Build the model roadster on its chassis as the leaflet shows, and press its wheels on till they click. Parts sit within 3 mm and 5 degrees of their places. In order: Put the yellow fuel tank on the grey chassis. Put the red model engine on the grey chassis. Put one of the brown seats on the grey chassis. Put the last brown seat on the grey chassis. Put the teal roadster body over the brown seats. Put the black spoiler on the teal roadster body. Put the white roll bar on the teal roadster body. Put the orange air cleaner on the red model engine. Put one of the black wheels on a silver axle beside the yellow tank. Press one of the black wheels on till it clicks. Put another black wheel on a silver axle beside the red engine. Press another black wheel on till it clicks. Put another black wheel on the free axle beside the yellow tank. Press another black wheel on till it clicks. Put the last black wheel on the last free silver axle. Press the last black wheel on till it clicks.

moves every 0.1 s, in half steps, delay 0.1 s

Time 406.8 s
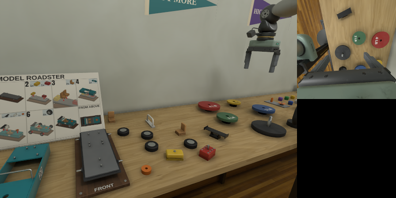C518 R627525447500600500460500592110e663452365

hold
B504500500
B515500500
B529500500
B542499500
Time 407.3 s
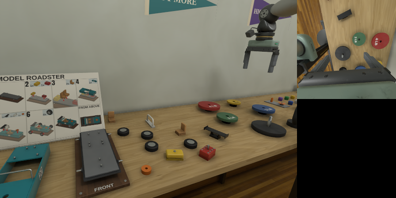C518 R623525445500600500460500592110e660452364

B552499500
B558500500
B559500500
B556499500
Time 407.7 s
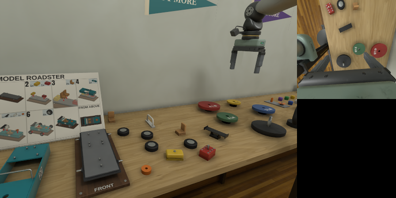C518 R602525436500600500460500592110e641452356

B550499500
B540500500
B527500500
B513500500
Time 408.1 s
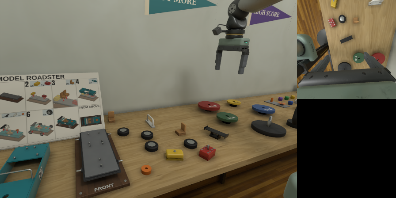C518 R582525428500600500460500592110e620452347

hold
hold
hold
hold
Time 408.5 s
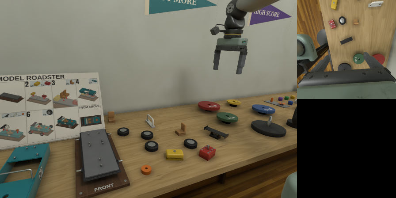C518 R581525428500600500460500592110e617452346

hold
R490512491501494497500
R480526479502486495500
R465542468506478492500
R455556456507470489478
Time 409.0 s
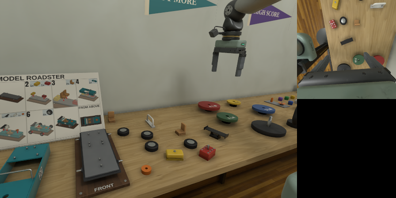C518 R579528425502600501455500589110e617452345

R443570446508462487500
R435578442512458485500
R432582439514456487500
R432582437515456488500
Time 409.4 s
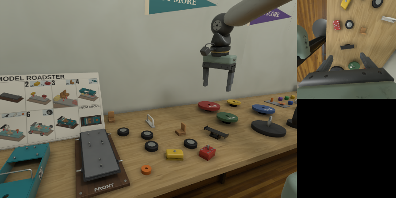C518 R567543414510599509433500574088e614452343

R430580438513456489500
R428580440516456490500
R428582440516456492500
R428580438517456494500
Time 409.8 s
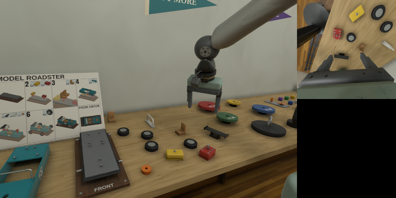C518 R551561401514596525412500547088e605454344

R426580439518458496500
R428578440518458496500
R435572446516460499500
R446562455513468500500
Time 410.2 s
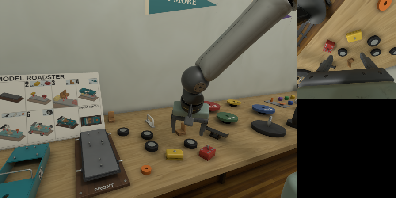C518 R535579388507591541401501516088e589459343

R466546476509480501500
R482534498504490501500
R495518504
hold
